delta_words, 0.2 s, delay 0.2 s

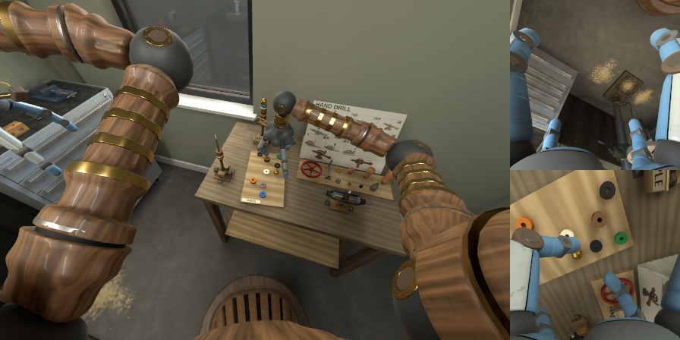R 99 636 612, -1 99 12, 97 -1 24, 56, tips 0 -43 175, 146 0 157, 0 33 164, -146 0 157. L -577 334 318, -2 100 5, 88 4 -47, 195, tips 0 110 179, 110 0 179, 0 -110 179, -110 0 179. Camera 761, 0 79 62, 100 0 0

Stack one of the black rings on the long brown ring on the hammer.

R right 19 down 67 away 3 tipnear 6 cw 12 close 14t500506495i497500503m500493496r504500503 L right 0
